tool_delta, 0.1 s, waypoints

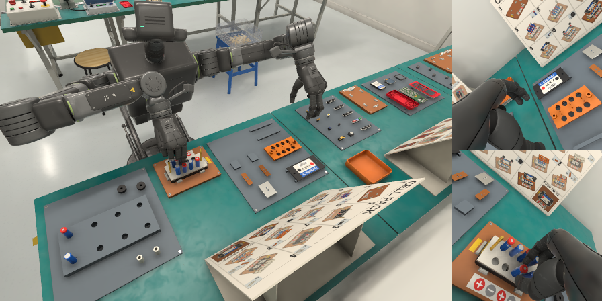R -115 580 480, 2 100 -3, 50 -4 -86, 11, tips 16 29 124, 15 65 126, 7 45 64, -10 43 57, -22 41 52. L 273 491 632, 0 100 0, -51 0 86, 73, tips 15 -3 124, 24 -91 125, 6 -91 125, -10 -41 66, -21 -39 60. Base. Camera 639, 4 75 66, 100 -5 0

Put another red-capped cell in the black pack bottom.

R497502481t500500500i500499500m500499501r500500500l501499502 L500500500500500500501t500501500i500500500m500500500r500500499l500500500 B500500500
